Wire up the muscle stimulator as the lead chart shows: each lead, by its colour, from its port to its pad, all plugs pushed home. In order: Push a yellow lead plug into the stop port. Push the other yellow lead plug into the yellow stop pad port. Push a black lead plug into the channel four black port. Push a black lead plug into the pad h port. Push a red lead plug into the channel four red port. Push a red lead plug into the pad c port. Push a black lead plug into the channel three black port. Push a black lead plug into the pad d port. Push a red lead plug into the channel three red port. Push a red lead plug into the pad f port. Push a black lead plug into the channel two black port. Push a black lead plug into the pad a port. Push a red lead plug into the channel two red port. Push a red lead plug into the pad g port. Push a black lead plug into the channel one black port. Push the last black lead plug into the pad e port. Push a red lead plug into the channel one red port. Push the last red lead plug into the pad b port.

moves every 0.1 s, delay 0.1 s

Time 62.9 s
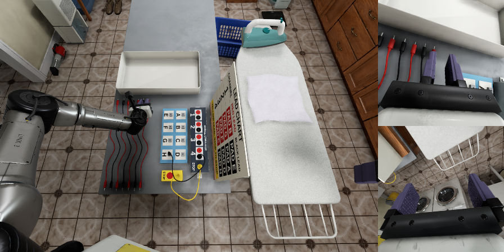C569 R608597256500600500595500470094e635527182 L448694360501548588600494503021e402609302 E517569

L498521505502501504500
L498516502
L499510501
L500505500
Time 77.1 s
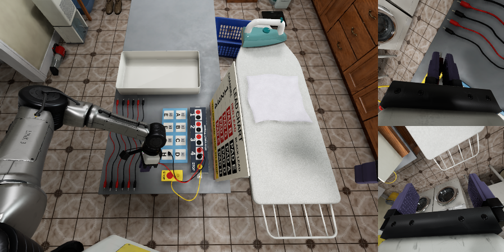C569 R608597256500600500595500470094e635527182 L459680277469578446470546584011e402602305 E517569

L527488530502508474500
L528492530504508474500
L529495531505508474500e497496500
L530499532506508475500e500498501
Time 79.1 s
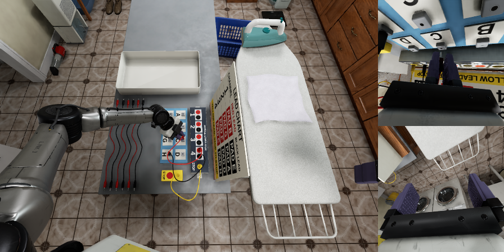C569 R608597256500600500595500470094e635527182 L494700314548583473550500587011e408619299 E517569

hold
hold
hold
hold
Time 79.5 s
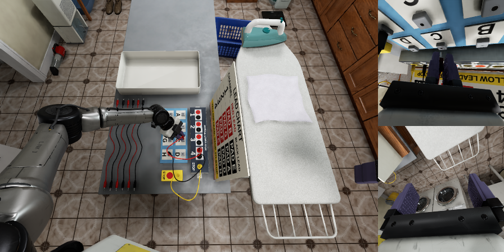C569 R608597256500600500595500470094e635527182 L494700314548583473550500587011e408619299 E517569

hold
hold
hold
hold
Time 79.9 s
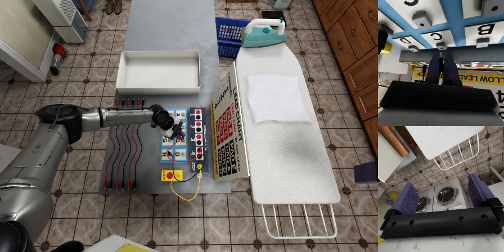C569 R608597256500600500595500470094e635527182 L494700314548583473550500587011e408619299 E517569

L499502500
L498504500
L499505500
L500505500
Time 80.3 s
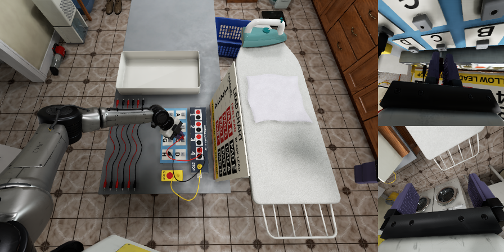C569 R608597256500600500595500470094e635527182 L494701314548583473550500587011e409619298 E517569

L500506500
L500508500
L500511500
L500512500
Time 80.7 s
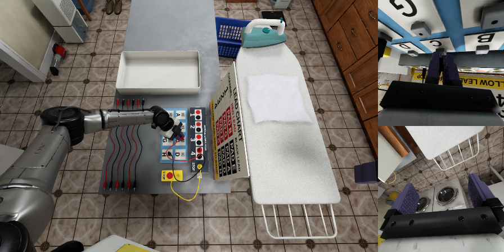C569 R608597256500600500595500470094e635527182 L494704314548583472550500587011e410621297 E517569

L500509500
hold
L499502500
L499500500
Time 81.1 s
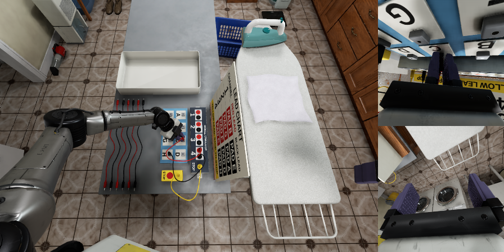C569 R608597256500600500595500470094e635527182 L494706314549583472550500587011e410622297 E517569

L499499500
hold
hold
L499499500500500500514
L499499500500500500510
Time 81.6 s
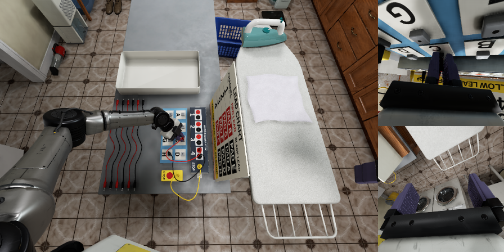C569 R608597256500600500595500470094e635527182 L494705314548583473549500587011e410622297 E517569

hold
hold
hold
L501500500
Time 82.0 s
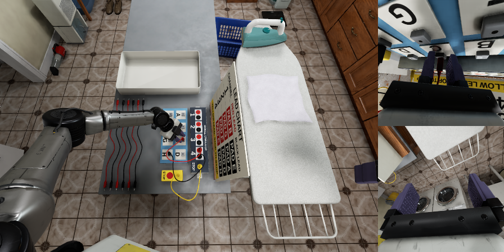C569 R608597256500600500595500470094e635527182 L494705314548583473549500587020e410622297 E517569

L499495501
L495485503
L490474506501501501500e485481507
L485464510503502502500e480473509
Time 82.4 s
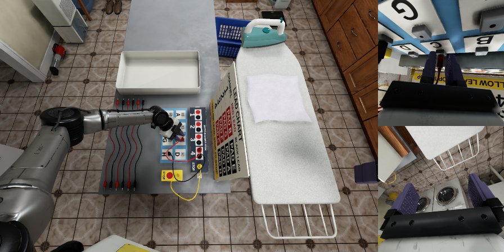C569 R608597256500600500595500470094e635527182 L492701315548583473550500587021e406617299 E517569

L482458512508504505500
L480457514515508509500
L478460517520510512500
L474467521521511513500
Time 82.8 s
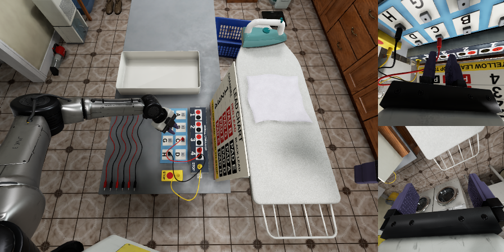C569 R608597256500600500595500470094e635527182 L484683321537591485558490581021e397602303 E517569

L471477524521512514500
L470487526522512514500
L471496526522511513500
L471501525522511513500
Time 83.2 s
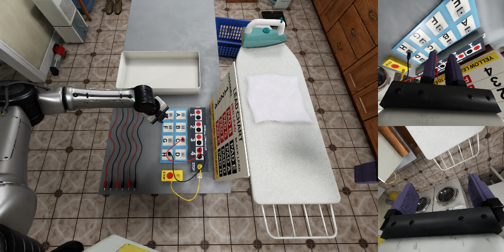C569 R608597256500600500595500470094e635527182 L471674331517598512574479564021e392595303 E517569

L472505525522511514500
L473507525522511514500e496499498
L474509524522511513500e497503497
L474511524522511513500e498507496
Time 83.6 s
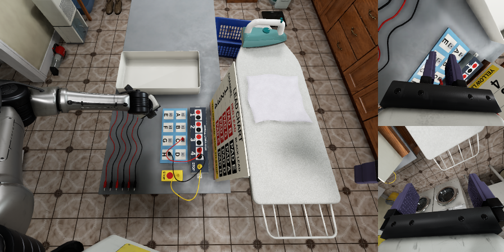C569 R608597256500600500595500470094e635527182 L459676343503590543588477543021e390594302 E517569

L475515522522511513500
L476518522522511513500
L478522522522511513500
L480527522522511513500
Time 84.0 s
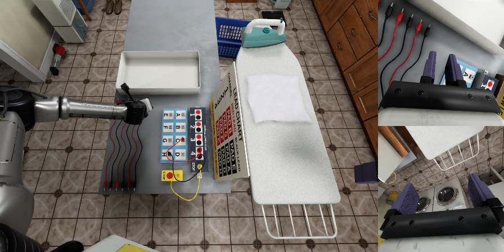C569 R608597256500600500595500470094e635527182 L448683353496571570597485521021e390600299 E517569

L483530519520510512500
L487530514516509510500
L491528510511506507500
L495525507506502503500
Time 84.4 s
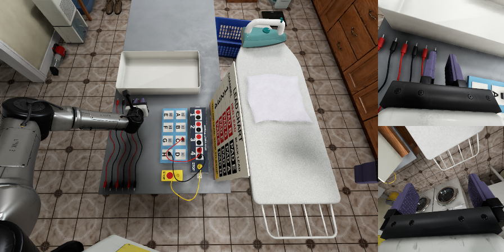C569 R608597256500600500595500470094e635527182 L441695361498548587600499504021e396612297 E517569

L498519504502501501500
L499512501
L498507500e505502502
hold
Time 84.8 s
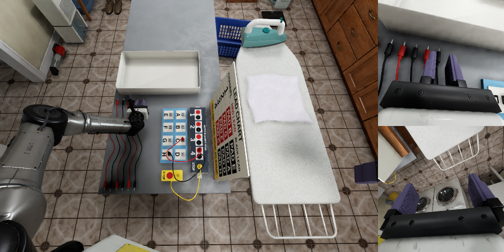C569 R608597256500600500595500470094e635527182 L440702362498545589600500502021e399616297 E517569

hold
hold
L499505511500500500497
L498510521500501500500
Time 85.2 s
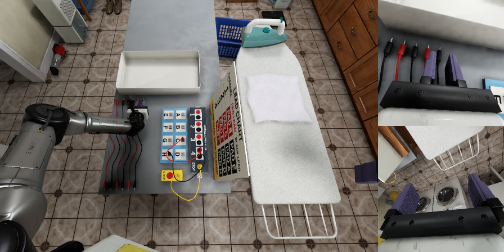C569 R608596256500600500595500470094e635527182 L440703363498545589600500502021e401616297 E517569

L499512517
L500513506500501500500
L500510501
L500504501
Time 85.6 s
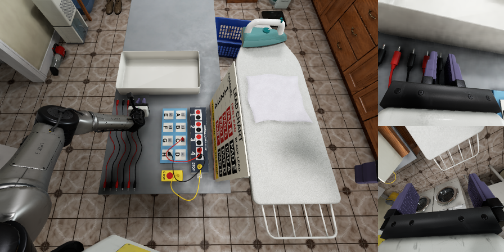C569 R608597256500600500595500470094e635527182 L440708369500545589600500500018e406620297 E517569

L500501501
L500501500
L500501499500500500482
hold
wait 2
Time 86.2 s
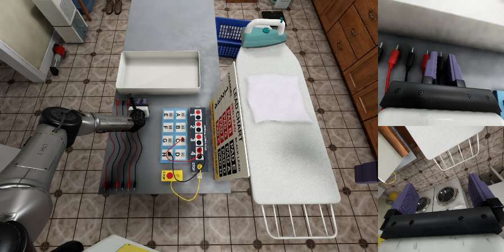C569 R608597256500600500595500470094e635527182 L440709369500545589600500500018e406620297 E517569

hold
hold
hold
hold
L502491498498499499500
